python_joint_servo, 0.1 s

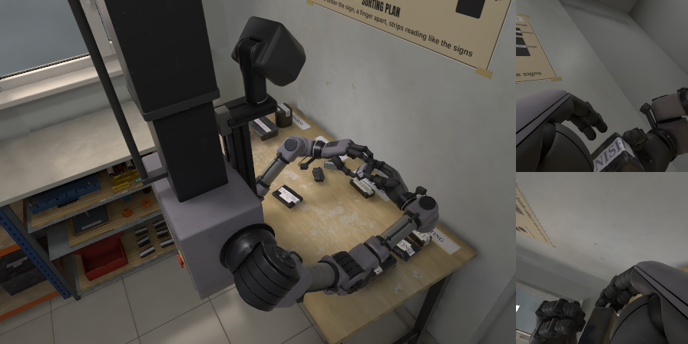R joints 39 -8 67 90 -85 30, 570 67 264, -59 77 25, 77 63 -12, 52, tips 16 13 125, 24 80 125, 5 80 125, -12 43 56, -28 40 51. L joints 13 7 120 71 -58 -37, 552 89 266, 47 -69 -55, -36 42 -83, 71, tips 15 -4 124, 24 -90 126, 5 -90 125, -11 -40 66, -27 -38 59. Torso joints 390. Base. Camera -110 -586 1075, 30 69 -66, 88 -47 -9
right.servo_j([0.684, -0.141, 1.163, 1.565, -1.486, 0.524])
right.gripper.move(0.052)
right.move_thumb(0.016, 0.013, 0.125)
right.move_index(0.024, 0.080, 0.125)
right.move_middle(0.005, 0.080, 0.125)
right.move_ring(-0.012, 0.043, 0.056)
right.move_little(-0.028, 0.040, 0.051)
left.servo_j([0.236, 0.122, 2.093, 1.235, -1.021, -0.649])
left.gripper.move(0.071)
left.move_thumb(0.015, -0.004, 0.124)
left.move_index(0.024, -0.090, 0.126)
left.move_middle(0.005, -0.090, 0.125)
left.move_ring(-0.011, -0.040, 0.066)
left.move_little(-0.027, -0.038, 0.059)
torso.move(0.390)
base.move(0.000, 0.000, 0.000)

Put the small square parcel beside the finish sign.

right.gripper.move(0.037)
right.move_thumb(0.017, 0.028, 0.123)
right.move_index(0.023, 0.072, 0.124)
right.move_middle(0.005, 0.072, 0.124)
right.move_ring(-0.012, 0.042, 0.056)
right.move_little(-0.027, 0.040, 0.051)
left.servo_j([0.243, 0.093, 2.068, 1.220, -1.030, -0.674])
left.move_thumb(0.015, -0.003, 0.124)
